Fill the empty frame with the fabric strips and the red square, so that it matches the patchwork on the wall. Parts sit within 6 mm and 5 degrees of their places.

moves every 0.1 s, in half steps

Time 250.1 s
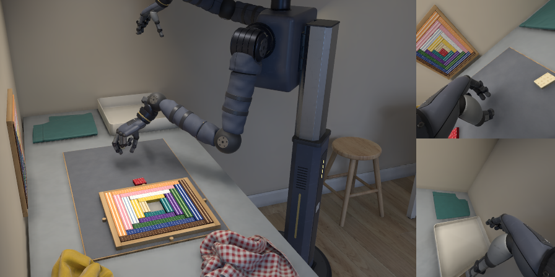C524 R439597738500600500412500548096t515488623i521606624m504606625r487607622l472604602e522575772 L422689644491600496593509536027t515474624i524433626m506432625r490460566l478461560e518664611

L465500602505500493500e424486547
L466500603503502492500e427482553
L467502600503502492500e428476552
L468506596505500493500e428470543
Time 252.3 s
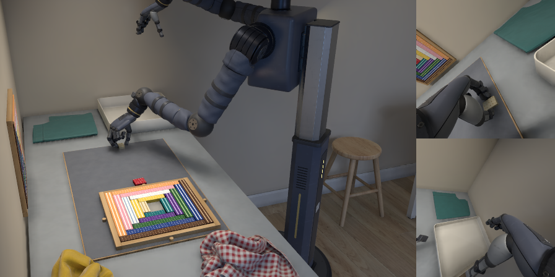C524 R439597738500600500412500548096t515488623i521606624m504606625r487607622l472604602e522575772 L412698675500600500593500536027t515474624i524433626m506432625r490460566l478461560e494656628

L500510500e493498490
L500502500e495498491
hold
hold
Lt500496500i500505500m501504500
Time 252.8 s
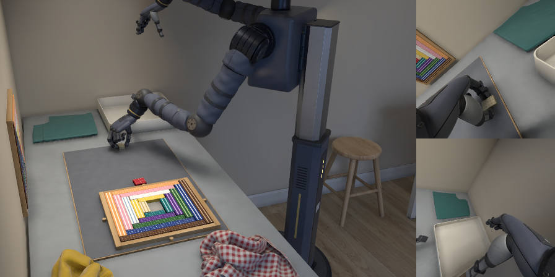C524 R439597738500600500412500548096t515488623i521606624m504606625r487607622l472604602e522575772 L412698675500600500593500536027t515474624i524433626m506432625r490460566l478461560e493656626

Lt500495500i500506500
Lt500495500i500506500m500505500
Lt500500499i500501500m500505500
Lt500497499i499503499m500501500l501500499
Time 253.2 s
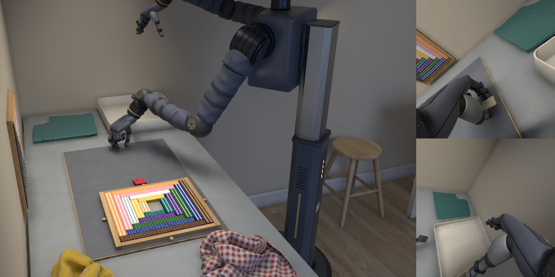C524 R439597738500600500412500548096t515488623i521606624m504606625r487607622l472604602e522575772 L412698675500600500593500536021t515473625i524437626m506436626r490460566l478461560e493656626

Lt500495499r500499498l501500498
L500498500
L500486500t501496499r500500497l500500498
L500472497500498500500r500500498
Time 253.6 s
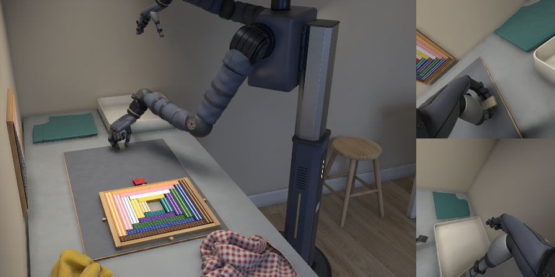C524 R439597738500600500412500548096t515488623i521606624m504606625r487607622l472604602e522575772 L412697675500600500593500536021t514472624i524437626m507435626r490460564l479461558e493656626

L507466481501490499500
L516468461502480496500
L526472436502472493500
L531474415505466493500
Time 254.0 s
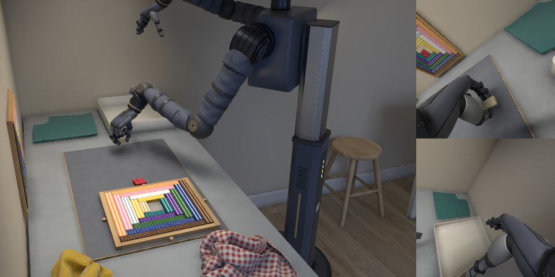C524 R439597738500600500412500548096t515488623i521606624m504606625r487607622l472604602e522575772 L416690667503600502588497547021t515472624i524437626m507435626r490460563l479461557e495657624

L536484403506462492500
L539494400505462490500
L539500400503462492500e532510455
L539502400505462493500e534508454
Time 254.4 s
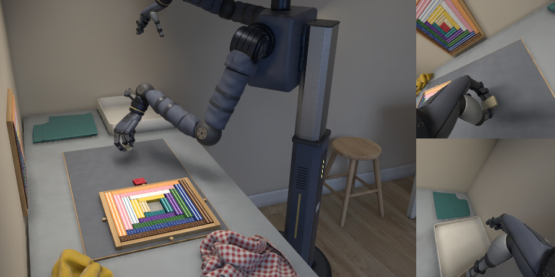C524 R439597738500600500412500548096t515488623i521606624m504606625r487607622l472604602e522575772 L424688647507599507571490569021t515472624i524437626m507435626r490460563l479461557e502660615

L539502400507462493500
L539500400507462493500
L539500400506462495500
L540500402506464495500
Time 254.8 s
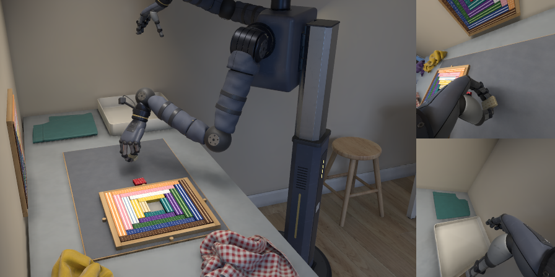C524 R439597738500600500412500548096t515488623i521606624m504606625r487607622l472604602e522575772 L432688626508599515549483586021t515472624i524437626m507435626r490460563l479461557e510661606

L540500402506464495500
L540500402507462496500
L540502402509462498500e538500471
L542502400509464498500
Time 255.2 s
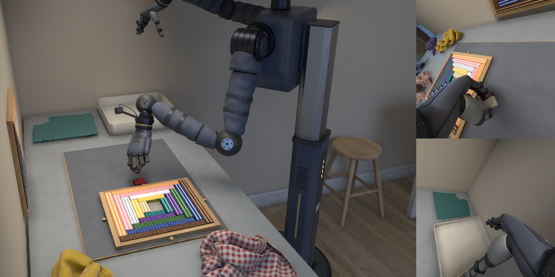C524 R439597738500600500412500548096t515488623i521606624m504606625r487607622l472604602e522575772 L440689605505597523523476594021t515472624i524437626m507435626r490460563l479461557e519662600

L542500400509464498500
L540500402509462498500
L540500402507462499500
L540500402507464499500
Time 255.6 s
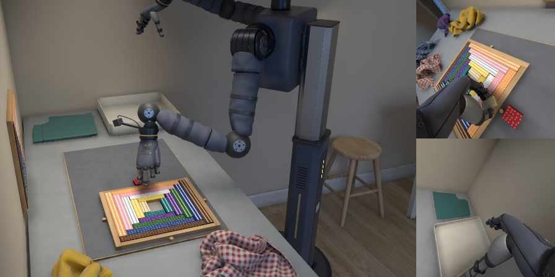C524 R439597738500600500412500548096t515488623i521606624m504606625r487607622l472604602e522575772 L449688584498595530497470595021t515472624i524437626m507435626r490460563l479461557e525662597

L542506403508464500500
L539512409507464502500e518494484
L532514428506468500500
L522512450504474502500
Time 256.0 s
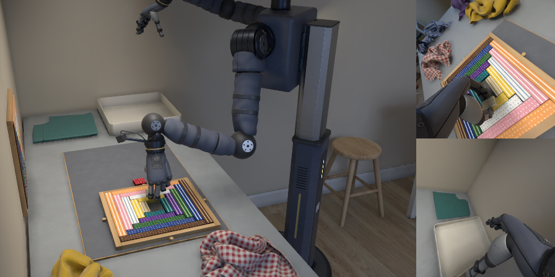C524 R439596738500600500412500548096t515488623i521606624m504606625r487607622l472604602e522575772 L457690565489593535473464589021t515472624i524437626m507435626r490460563l479461557e529661594

L511508474501484501500
L503502492500494500500
hold
hold
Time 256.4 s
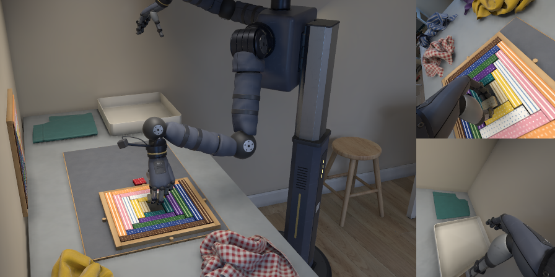C524 R439597738500600500412500548096t515488623i521606624m504606625r487607622l472604602e522575772 L458691562486593535467462587021t515472624i524437626m507435626r490460563l479461557e529661594

hold
hold
L501508501500498497500
L501516501500496497500
L500518500
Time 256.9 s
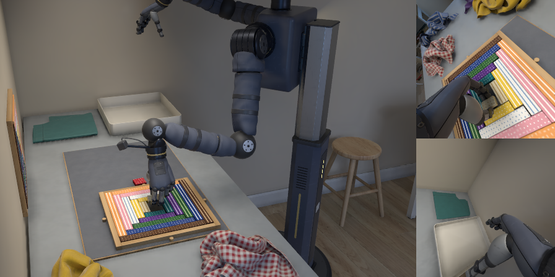C524 R439597738500600500412500548096t515488623i521606624m504606625r487607622l472604602e522575772 L458693562487593535465463586021t515472624i524437626m507435626r490460563l479461557e528661594

L500516500
L501512501
Lt500497500i500502500m500501499
L500500500t500499500i500501500
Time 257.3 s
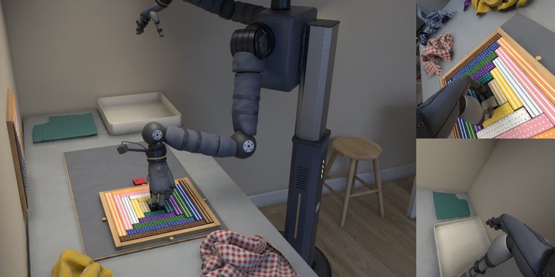C524 R439597738500600500412500548096t515488623i521606624m504606625r487607622l472604602e522575772 L458696562487593535465463586021t515472624i524437626m507435625r490460563l479461557e529661595

L500498500t500501500i500499500m500499500
L500498500t500502500i500498500m500497501
Lt500503500i500496500m500496501
Lt500504500i500495500m500495500
